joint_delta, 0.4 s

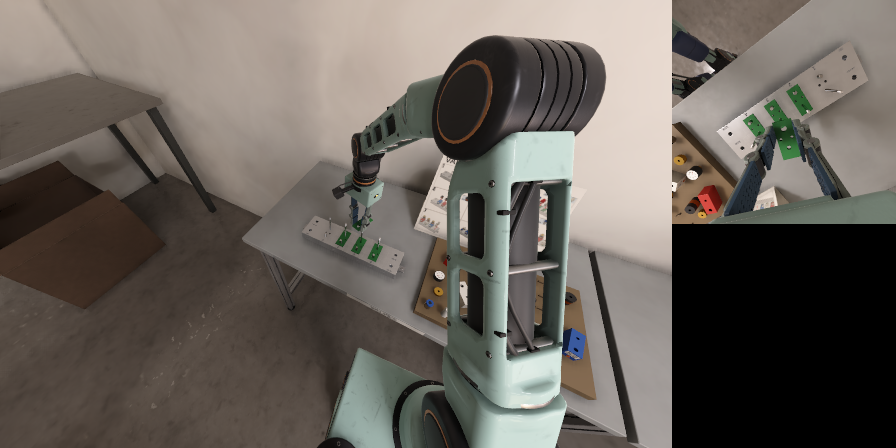R joints -27 36 9 96 -7 49 62, 464 289 124, 0 0 -100, 40 92 0, 31. Torso joints 436. Base. Head 24 50. Camera -10 166 693, 59 26 -77, 40 -92 0

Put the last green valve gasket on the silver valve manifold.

R430566534386470551454491 B500500500
